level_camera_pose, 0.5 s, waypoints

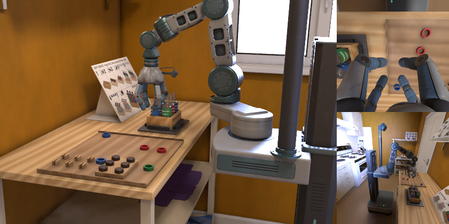R -65 378 1599, 0 100 1, -88 0 -48, 44, tips 0 -32 158, 32 0 158, 0 31 158, -31 0 157. Base. Camera 1331, 0 25 97, 100 -1 0
R484595650500600501412500452044t500500500i500500500m500500500r500500500 B500500500

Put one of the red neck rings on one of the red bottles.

R479609620500600500412500452044t500499499
